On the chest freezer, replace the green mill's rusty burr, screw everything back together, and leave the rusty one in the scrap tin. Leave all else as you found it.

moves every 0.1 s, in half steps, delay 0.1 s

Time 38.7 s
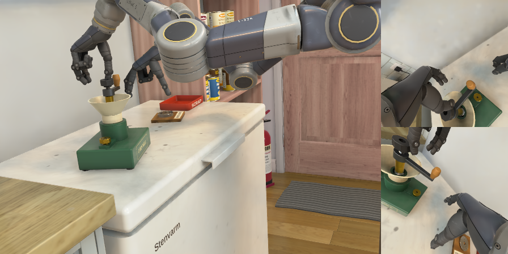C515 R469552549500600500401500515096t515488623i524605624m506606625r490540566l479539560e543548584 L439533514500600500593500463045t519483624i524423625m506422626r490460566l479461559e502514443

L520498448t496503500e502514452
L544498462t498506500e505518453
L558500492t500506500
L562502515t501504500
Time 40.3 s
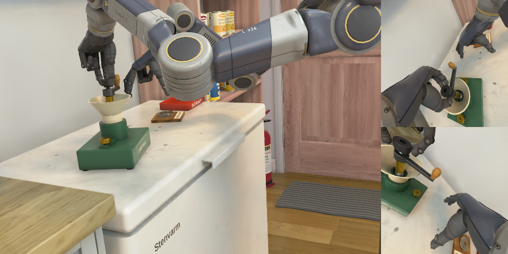C515 R469552548500600500401500515096t515488623i524605624m506606625r490540566l479539560e543548584 L449534507500600500550500414032t515477624i524431625m506431625r490460566l479461559e504520430

L504500499500456500500t500496500i500505500m500499500
L503500497500418498500i500501499m500502499
L503500497500398500500t501490498i499505499m500506498r500500498l500500498
L502500500498392500500t502484495i498509497m499510496r500500497
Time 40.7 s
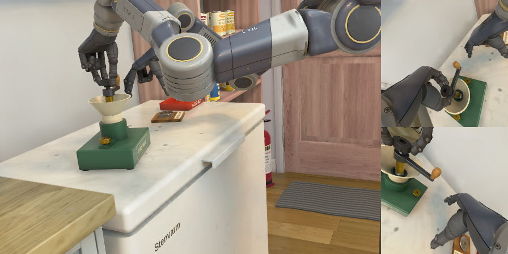C515 R469552548500600500401500515096t515488623i524605624m506606625r490540566l479539560e543548584 L450534506501600500575500434028t515475624i524432626m506431625r490460566l479461559e504520430

L502500501500392500500t502483495i498511497m499511496l501500497e490468560
L502498500500398502500t502482495i498512497m500511497r500500497
L502498500500434502500r500500497l501499498
L502498500500474500500t501482495i499511497m500509497l500500498
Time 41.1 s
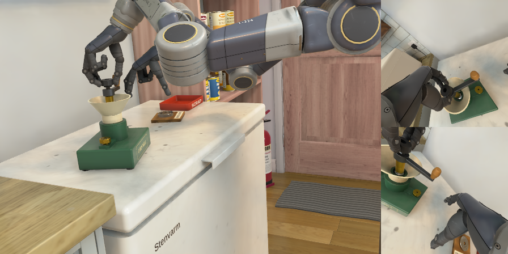C515 R469552549500600500401500515096t515488623i524605624m506606625r490540566l479539560e543548584 L450534506500600500600500508025t516473624i523433625m506434625r491460563l479461556e502514441

Lr499500497l500500498
hold
Lt501485496i499508498m500507498r500500498l500500498
L504498499t500494499i499503499m500503499r501500500l501500500
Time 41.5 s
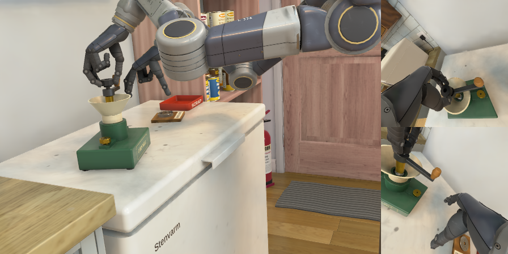C515 R469552548500600500401500515096t515488623i524605624m506606625r490540566l479539560e543548584 L449534506500600500598500519025t515474624i524434625m506434625r490460560l479460554e502513444

Lt500501500i500499500m500499500r501500502l500500501
Lt500502500i500498500m500498500r500500502
Lt500503500i500497500m500497500
Lt500504500i500496500m500496500
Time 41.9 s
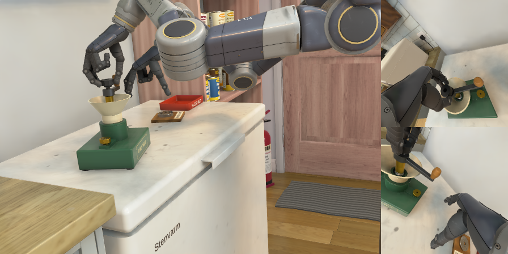C515 R469552548500600500401500515096t515488623i524605624m506606625r490540566l479539560e543548584 L450534507500600500598500519029t515476624i524431625m506432625r491460561l479460554e502513444

Lt500508500i500492500m500491500r500500502l500500502
Ll500500503
Lm500495500
Lr499500502
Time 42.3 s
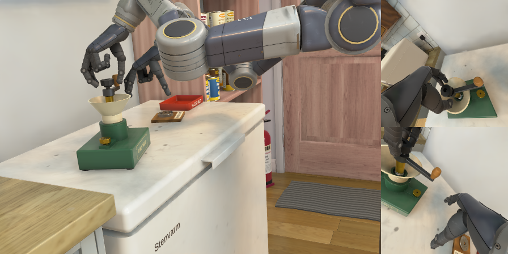C515 R469552549500600500401500515096t515488623i524605624m506606625r490540566l479539560e543548584 L450534507500600500598500519043t515482624i524424625m506424625r491460563l478461556e502513444

Ll500500502
Lr500500502
Lr500500502
hold
L500500502500502500500
L480502517500510500500
L456506532500518500500
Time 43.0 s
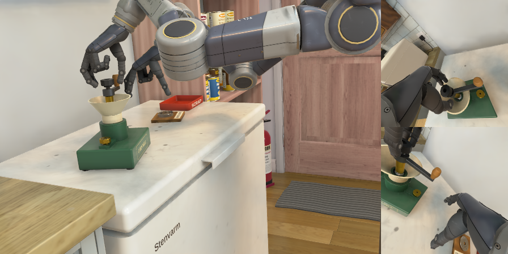C515 R469552548500600500401500515096t515488623i524605624m506606625r490540566l479539560e543548584 L449534507500600500598500517046t515484624i524423625m506422625r490460566l478461559e502513444

L447504519500522500500
L450502496500522502500
L464500472500522502500e499500471
L486498454500522502500
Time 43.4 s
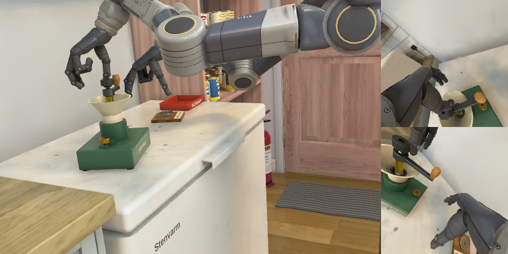C515 R469552549500600500401500515096t515488623i524605624m506606625r490540566l479539560e543548584 L439535511500600500600500503047t517484624i524423625m506422625r490460566l478461559e502512447

L515500451500522500500t495501500
L542504463500524500500t493506501
L558502494500526500500t496510501
L555498523500524500500t499508501
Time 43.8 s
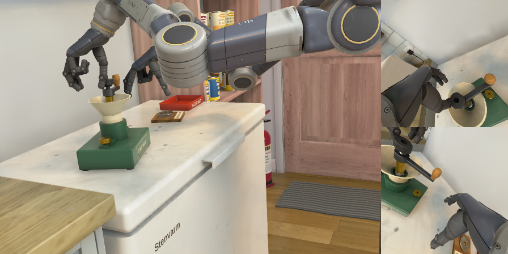C515 R469552548500600500401500515096t515488623i524605624m506606625r490540566l479539560e543548584 L442535502500600500599500484044t513482624i524423625m506422625r490460566l478461559e502515436

L532498546500522500500t501502500
L506500556500522500500t502499500
L479500547500520500500e497484536
L459498525500514500500t502498500
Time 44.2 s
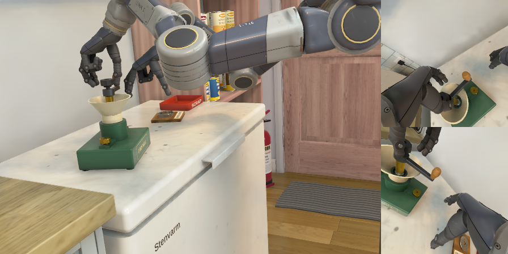C515 R469552549500600500401500515096t515488623i524605624m506606625r490540566l479539560e543548584 L447535511500600500595500469048t514486625i524423625m506422625r490460566l478461559e503517438

L455496495
L461498468t499498499
L483498449
L507500438t495502500
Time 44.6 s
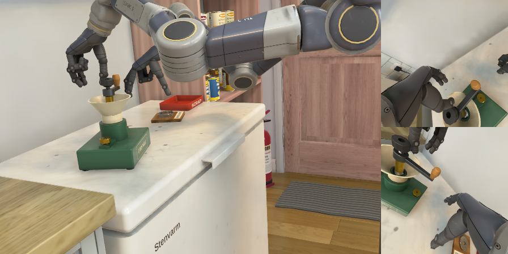C515 R469552549500600500401500515096t515488623i524605624m506606625r490540566l479539560e543548584 L438535513500600500593500463043t519481624i524423625m506422625r490460566l478461559e502514442

L535502452t494508501
L555500480t498511501
L551498514t500508500e502506491
L536500536t501504500
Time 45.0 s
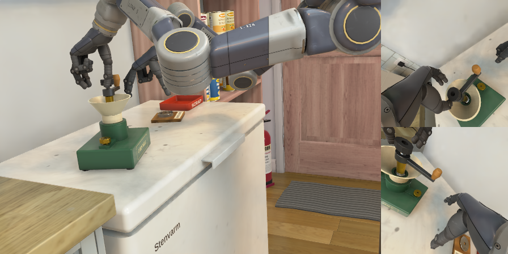C515 R469552548500600500401500515096t515488623i524605624m506606625r490540566l479539560e543548584 L445535505500600500593500464047t513484624i524423625m506422625r490460566l478461559e503517433

L510500547t502499500
L483498546
L463498524t502497500
L452498500t501497500
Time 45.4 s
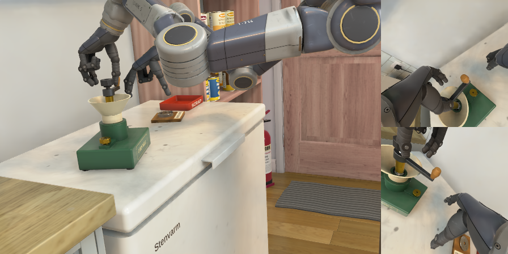C515 R469552549500600500401500515096t515488623i524605624m506606625r490540566l479539560e543548584 L444535515500600500593500464048t515486624i524423625m506422625r490460566l478461559e502515440

L460498471t499498500
L477498450t497499500
L504498443t495502500
L532500449500502500500t495507501e505516445
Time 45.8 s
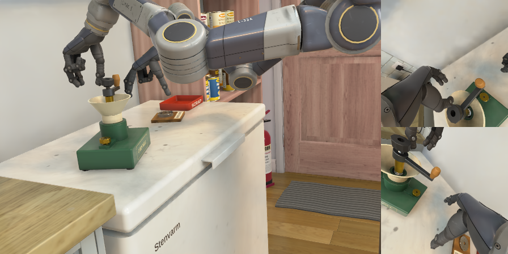C515 R469552549500600500401500515096t515488623i524605624m506606625r490540566l479539560e543548584 L437534509500600500593500464040t517477624i524423625m506422625r490460566l478461559e502514441

L552500477t498509501e504512460
L555500507t500506500
L537498534t501501500
L514500548t502499500
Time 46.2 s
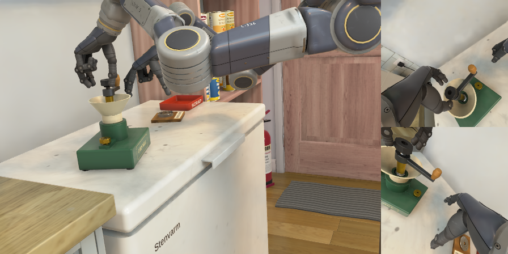C515 R469552548500600500401500515096t515488623i524605624m506606625r490540566l479539560e543548584 L447534506500600500593500463048t513486624i524423625m506422625r490460566l478461559e503517432

L486500545
L465498532
L453496503t500498500
L457498476t499498500
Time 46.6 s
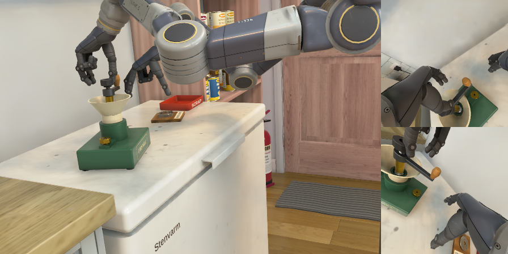C515 R469552549500600500401500515096t515488623i524605624m506606625r490540566l479539560e543548584 L442534515501600499593499463047t516485625i524423625m506422625r490460566l478461559e502514441

L476498454
L500500442t496501500
L529500450t495506500e504516450
L550500471t497509500e505516455
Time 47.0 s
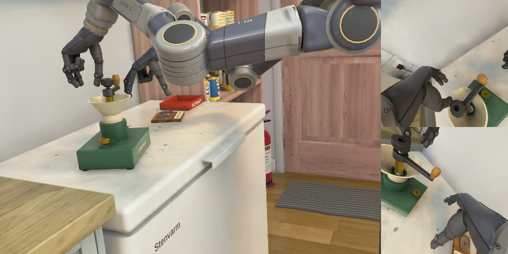C515 R469552549500600500401500515096t515488623i524605624m506606625r490540566l479539560e543548584 L437534508500600500593500463039t516477624i524423625m506422625r490460566l478461559e502514438

L552498503t500507500
L543498531t501502500
L518500547t502499500
L491500548
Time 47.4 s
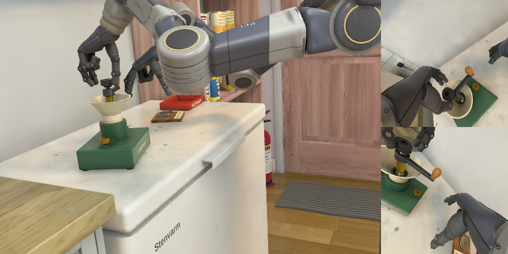C515 R469552548500600500401500515096t515488623i524605624m506606625r490540566l479539560e543548584 L448534509500600500593500463048t513486624i524423625m506422625r490460566l478461559e503517434

L467498531
L453496510
L458498480t499498500
L471498458t498499500
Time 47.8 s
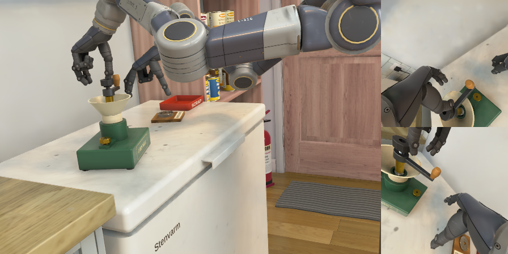C515 R469552549500600500401500515096t515488623i524605624m506606625r490540566l479539560e543548584 L440534515501600500593499463046t517483624i524423625m506422625r490460566l478461559e502514443

L495498446e502506458
L523500445t496505500e503512446
L546500468t498508501
L555498497t500507501
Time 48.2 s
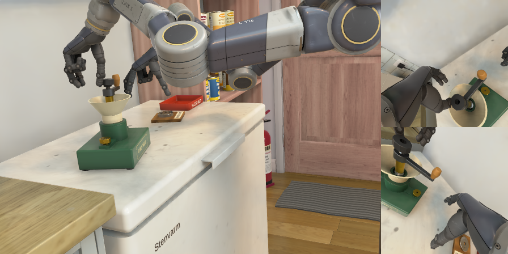C515 R469552549500600500401500515096t515488623i524605624m506606625r490540566l479539560e543548584 L439534506500600500593500463042t514480624i524423625m506422625r490460566l478461559e502515435

L544498526
L524500546t501500500
L495500547t501498500
L470498536
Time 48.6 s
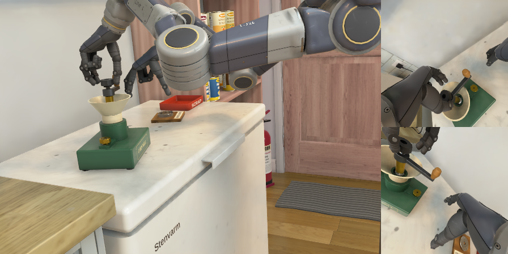C515 R469552549500600500401500515096t515488623i524605624m506606625r490540566l479539560e543548584 L447534511500600500593500463048t514486625i524423625m506422625r490460566l478461559e503516436

L458496513
L453498485t499498499
L467498461
L490500445e500504461
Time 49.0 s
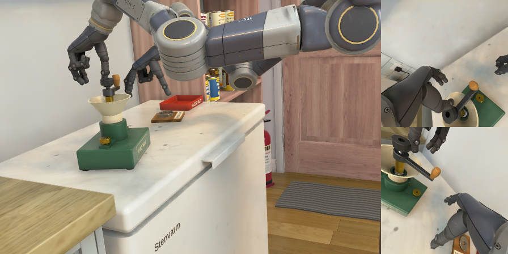C515 R469552549500600500401500515096t515488623i524605624m506606625r490540566l479539560e543548584 L438533513501600500593499463044t517481624i524423625m506422625r490460566l478461559e502513443

L520500448t497504500
L547500464t498506501
L560500491t500505501
L559502514
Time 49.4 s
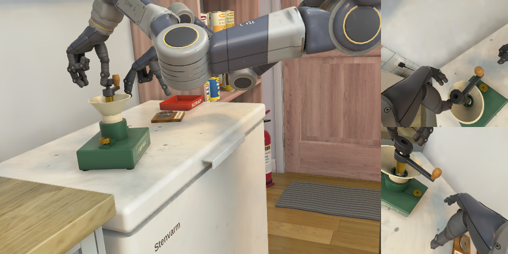C515 R469552548500600500401500515096t515488623i524605624m506606625r490540566l479539560e543548584 L443534504500600500593500463046t513484624i524423625m506422625r490460566l478461559e503516434

L539502517t501500500
Lt501499500
hold
hold
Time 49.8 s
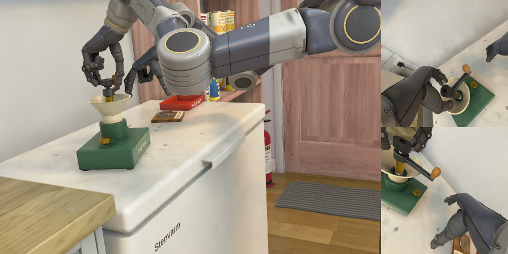C515 R469552549500600500401500515096t515488623i524605624m506606625r490540566l479539560e543548584 L450534507500600500593500463047t514485624i524423625m506422625r490460566l478461559e503518433

L504498499500536500500t501496500i500503500m500504500
L504500499500574500500t500495500i500505500m500505500e505512478
L501500498502586500500t500495500i500505500m500505500
L501498498502580500500t500495500i500505500m500505500
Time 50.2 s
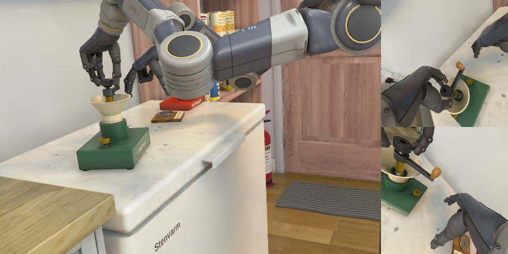C515 R469552549500600500401500515096t515488623i524605624m506606625r490540566l479539560e543548584 L450534507500600499574499433040t515481625i524426625m506426625r490460566l478461559e504519430

L501498498500550502500t500496500i500505500m500505500
L502498500500518502500t500496500i500505500m500505500
Lt500495500i500505500m500505500
L504500499500492500500t500495500i500505500m500505500
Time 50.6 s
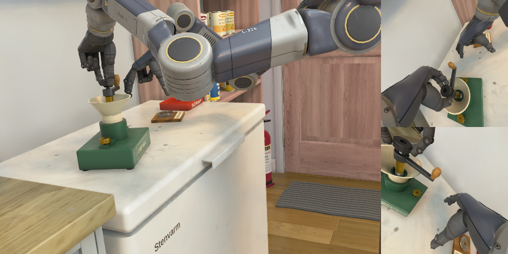C515 R469552548500600500401500515096t515488623i524605624m506606625r490540566l479539560e543548584 L449534507500600500551500414029t515476625i524432625m506432626r490460566l478461559e504520430

L502500500500456500500t500499500i500501500m500501500
L502500500500418500500t501491498i499503499m500504498r500500499e499492496
L504500499500400500500t502483496i499506498m500507497r500500497l501500498
L502500500500394500500t502478493i498510497m500510496
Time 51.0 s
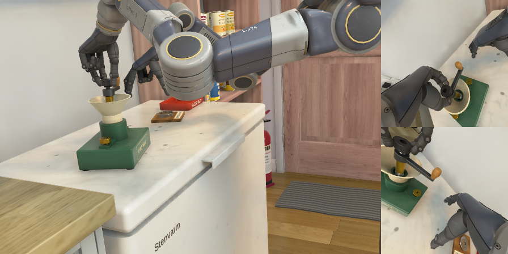C515 R469552548500600500401500515096t515488623i524605624m506606625r490540566l479539560e543548584 L450534506500600500581500442027t515475625i524433626m506433626r490460565l478461559e504519430

L502500500500392500500t502480494r500500497l501499497e490468560
L502498500500396500500t502480494i498511497m499511496r500500497
L502498500500432500500l501500498
L502498500498474500500r500500497l500500498
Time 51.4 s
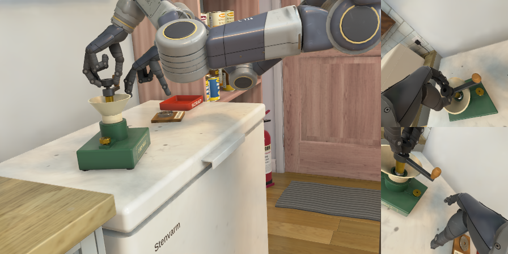C515 R469552549500600500401500515096t515488623i524605624m506606625r490540566l479539560e543548584 L450534507500600500600500508025t515474624i524434625m506433625r490460562l479460556e502514440

hold
Lr500499497l500500498
Lt501484496i499509498m500509497r500500498
Lt500494499i500503499m500503499r499500500l501500500
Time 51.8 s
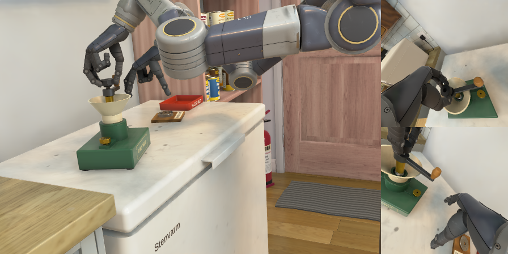C515 R469552548500600500401500515096t515488623i524605624m506606625r490540566l479539560e543548584 L450534507500600500598500519025t515474624i524434625m505434625r490460559l479460553e502513444

Lt500501500i500499500m500499500r500500502l500500501
Lt500502500i500498500m500498500
Lt500503500i500497500m500497500
Lt500503500i500496500m500496500
Lt500508500i500491500m500491500r500500502l500500502
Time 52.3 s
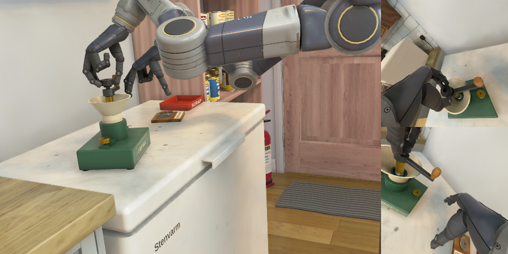C515 R469552548500600500401500515096t515488623i524605624m506606625r490540566l479539560e543548584 L450534507500600499598500519030t515477625i524431625m505431625r490460560l478460554e502513444

Ll501501504
Lt500505500m501495500r500501503
Lr500500502
Lr500500502l500500502
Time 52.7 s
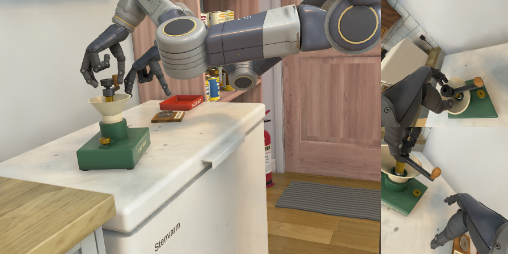C515 R469552548500600500401500515096t515488623i524605624m506606625r490540566l479539560e543548584 L449534507500600499598500519046t515484625i524423626m506423626r490460563l479461558e502513444

Lr500500502
hold
Lr500500502
L502500501502502500500
L481502515502510500500
L456506530500518502500
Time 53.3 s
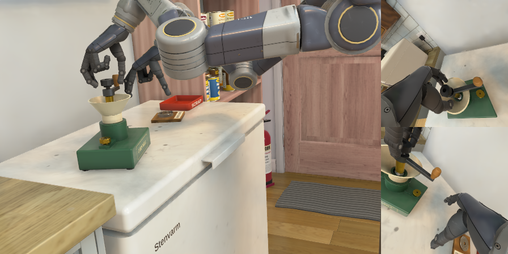C515 R469552548500600500401500515096t515488623i524605624m506606625r490540566l479539560e543548584 L449534507500600500598499518047t515485625i524422626m506423626r490460566l479461559e502513444

L448504521500522502500
L448500499500522500500t500499500
L464498472500522500500e500498473
L486498454500524502500e498510451
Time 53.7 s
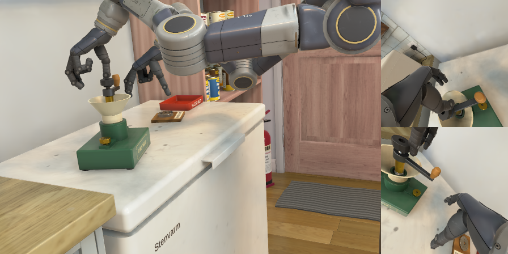C515 R469552549500600500401500515096t515488623i524605624m506606625r490540566l479539560e543548584 L438535511501600500600499501046t517484625i524422626m506423626r490460566l479461559e502511447

L517498452500524502500t496501500e501520438
L543502465502524500500t495505500e504526441
L555500497502524500500t498507500e503518464
L551498524500522500500t500505500
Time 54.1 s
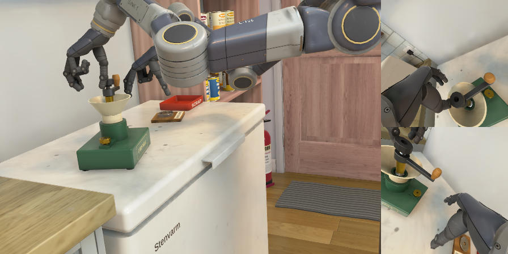C515 R469552548500600500401500515096t515488623i524605624m506606625r490540566l479539560e543548584 L442535502500600501599500484045t513482624i524422626m506423626r490460566l479461559e502515435

L532498546498522500500t501502500
L508498556500522500500t502500500
L480498544500518500500t502498500
L459498525500514500500
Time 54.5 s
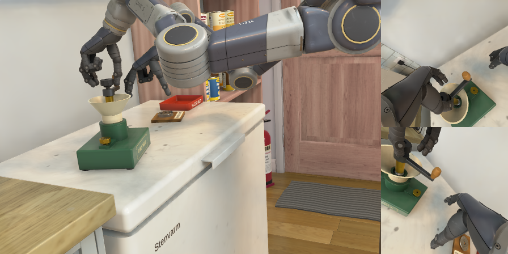C515 R469552549500600500401500515096t515488623i524605624m506606625r490540566l479539560e543548584 L446535513500600500595500468048t514486624i524422626m506423626r490460566l479461559e502516437

L456498497
L461498468t499498500
L483500449t497500500
L508500440t495503500
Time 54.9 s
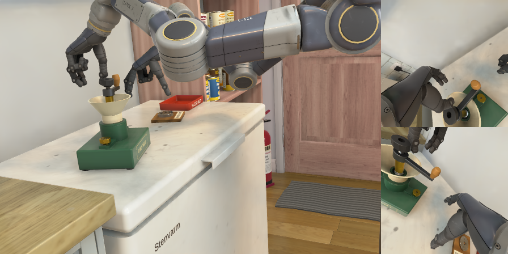C515 R469552549500600500401500515096t515488623i524605624m506606625r490540566l479539560e543548584 L438535513500600500593500463043t519481624i524422626m506423626r490460566l479461559e502513442

L536502454e504516451
L555500480t498510501e505512462
L551498514t500506500
L536500538t501503500
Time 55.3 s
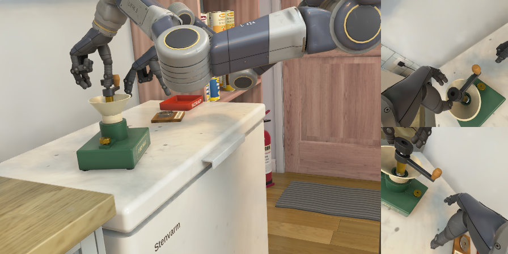C515 R469552548500600500401500515096t515488623i524605624m506606625r490540566l479539560e543548584 L445534504500600501593500464047t513485624i524422626m506423626r490460566l479461559e503516432

L508500548t502499500
L483500546
L463498524
L454498499t500497500
